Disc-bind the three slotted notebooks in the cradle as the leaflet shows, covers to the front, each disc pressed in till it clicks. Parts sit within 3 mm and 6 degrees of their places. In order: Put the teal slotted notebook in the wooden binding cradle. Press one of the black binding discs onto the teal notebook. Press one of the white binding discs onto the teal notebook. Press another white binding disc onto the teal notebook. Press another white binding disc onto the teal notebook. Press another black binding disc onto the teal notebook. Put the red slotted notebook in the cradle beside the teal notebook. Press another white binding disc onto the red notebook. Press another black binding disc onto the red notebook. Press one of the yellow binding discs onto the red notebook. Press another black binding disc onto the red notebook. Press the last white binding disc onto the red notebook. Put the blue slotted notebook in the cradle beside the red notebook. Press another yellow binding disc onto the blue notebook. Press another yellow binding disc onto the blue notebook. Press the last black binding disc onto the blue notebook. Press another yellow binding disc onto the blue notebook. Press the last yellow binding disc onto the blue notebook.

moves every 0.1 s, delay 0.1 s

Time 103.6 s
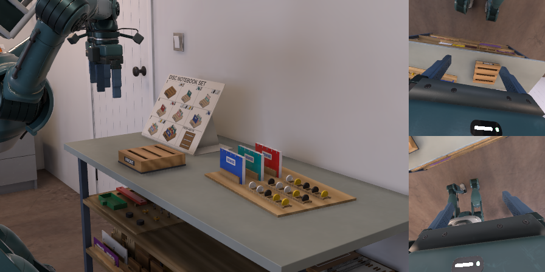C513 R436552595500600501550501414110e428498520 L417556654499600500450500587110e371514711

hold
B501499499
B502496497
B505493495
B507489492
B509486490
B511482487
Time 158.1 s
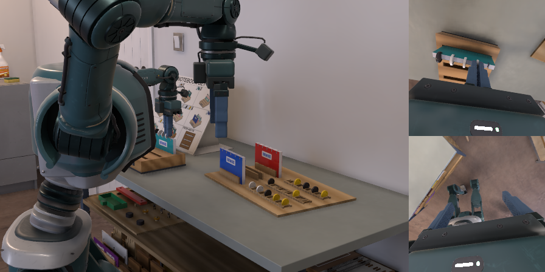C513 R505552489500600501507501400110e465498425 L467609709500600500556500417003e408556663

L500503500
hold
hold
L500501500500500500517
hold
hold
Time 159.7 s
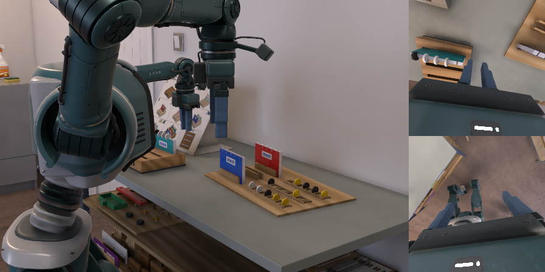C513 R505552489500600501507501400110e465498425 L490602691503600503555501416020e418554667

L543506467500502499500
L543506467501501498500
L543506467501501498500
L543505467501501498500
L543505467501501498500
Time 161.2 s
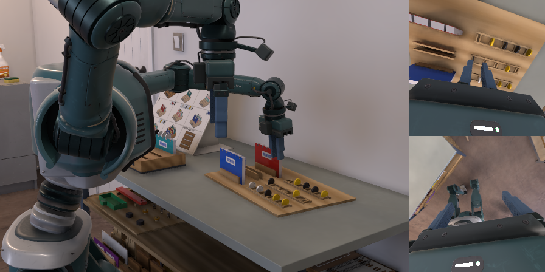C513 R505552489500600501507501400110e465498425 L559611637511599507549500413020e484551655

L541511468501501498500
L539517470501501498500
L531522476501501498500
L518524486501501498500
L507519495
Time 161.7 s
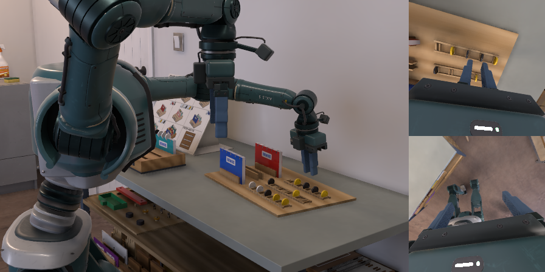C513 R505552489500600501507501400110e465498425 L579620621514599508548500412020e501556638

L502509500
hold
hold
hold
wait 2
L500500501
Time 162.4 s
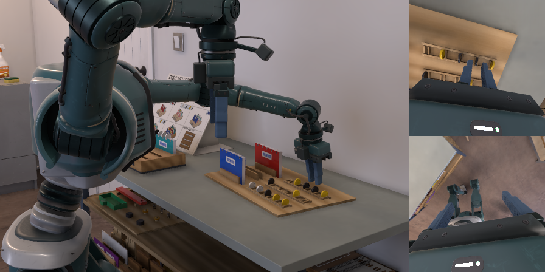C513 R505552489500600501507501400110e465498425 L580624621515599508547500412020e501557637

hold
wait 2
L500507500
L499513500500501500500
L499514499
L500512500
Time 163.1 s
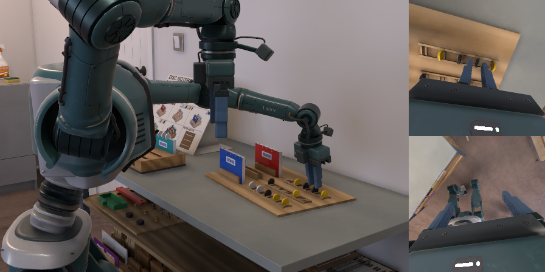C513 R505552489500600501507501400110e465498425 L580628621515599508547500412020e501559637

hold
L500502500
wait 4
L500500499
hold
hold
hold
L500500500500500500480
hold
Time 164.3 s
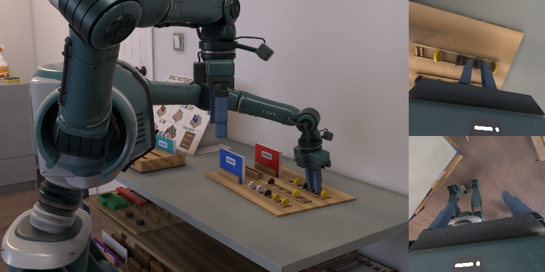C513 R505552489500600501507501400110e465498425 L580630621515599508547500412020e501560637

hold
hold
hold
hold
L499494500e501494501
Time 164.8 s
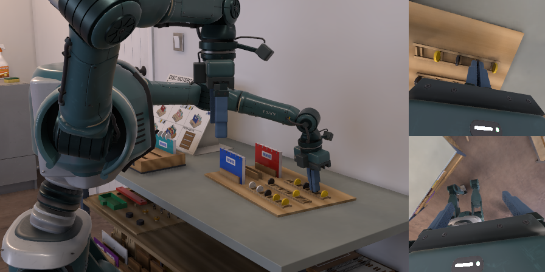C513 R505552489500600501507501400110e465498425 L580630621515599508547500412003e501560637

L498482501e499487504
L493471506500499500500
L482466514499498502500
L473467521
L466471526499499502500
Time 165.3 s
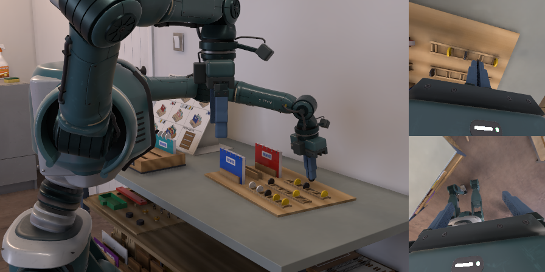C513 R505553489500600501507501400110e466498425 L575617625514599508548500412003e494552646

L462478528499499502500
L460483529498499502500
L459487531498499503500
L459489532499499503500
L458491531499499502500
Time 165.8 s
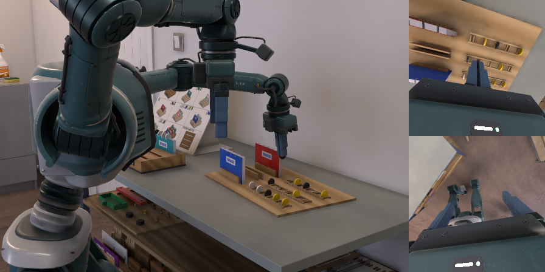C513 R505552489500600501507501400110e466498425 L553606641511599506549500413003e473548661

L458492531499498502500
L458493532499498502500
L458495532499499502500
L458496531499499502500
L458496531499499502500
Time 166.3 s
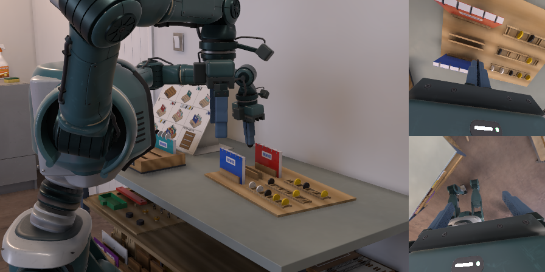C513 R505552489500600501507501400110e466498425 L528602660508600504552500414003e449550669

L458497532499499503500
L458498532499499502500
L458498532499499502500e462507499
L458499531499499502500e465508496
L458499531499499502500e467509494
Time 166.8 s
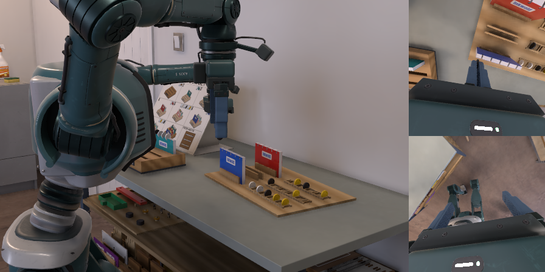C513 R505553489500600501507501400110e465498425 L507601676505600503553500415003e427553669

L458499531499498502500
L458500531499498502500
L457501532499499502500
L458502531499499502500
L459505530499499502500e481504493
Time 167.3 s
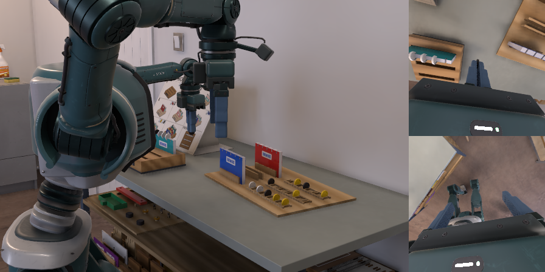C513 R505552489500600501507501400110e465498425 L483601694502600501555499417003e412556665

L466510525500499502500e485504494
L478514516e491504496
L489512508500500501500
L497506503
hold
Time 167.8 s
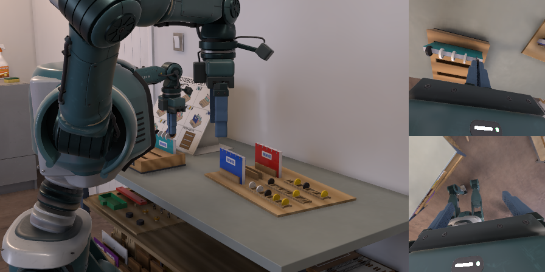C513 R505552489500600501507501400110e466498425 L470606703500600500556500417003e407557663

L500500500
hold
L500501500
L501503500
L501506500
L500509500
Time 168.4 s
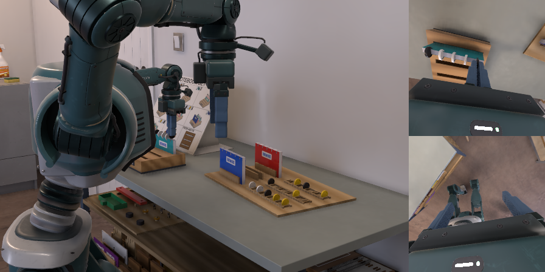C513 R505552489500600501507501400110e466498425 L470608703500600500556500417003e407557663

L500511500
L500513500
L500511500
L499510500
L499506500
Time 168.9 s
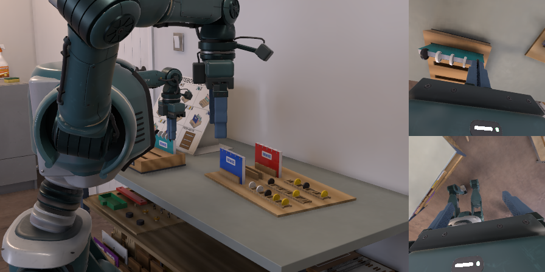C513 R505553488500600501507501400110e466498425 L470610703500600500556500417003e407557663

L500499500
L500496500
L500496500
hold
hold
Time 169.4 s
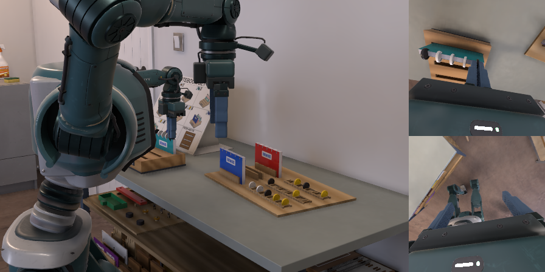C513 R505552489500600501507501400110e466498425 L470609703500600500556500417003e407557663

L500499500
hold
hold
L500498500
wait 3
L500503500
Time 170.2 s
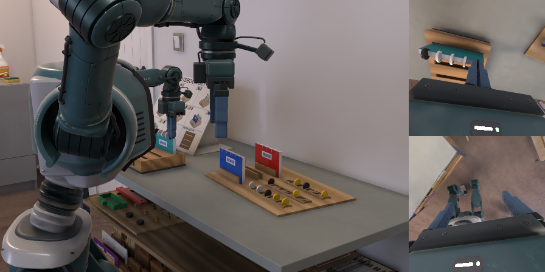C513 R505552489500600501507501400110e466498425 L470608703500600500556500417003e407557663

L500505500
L500504500
hold
hold
L500501500500500500517
hold
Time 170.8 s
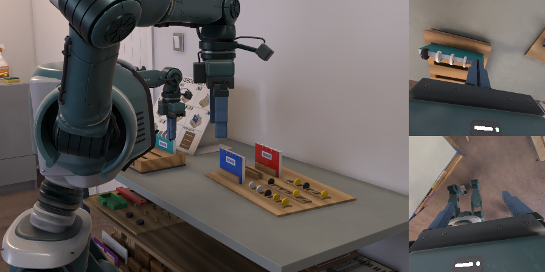C513 R505552489500600501507501400110e466498425 L470609703500600500556500417003e407556663

hold
hold
hold
hold
L501494500500501500500
L502483499500505500500e502501501
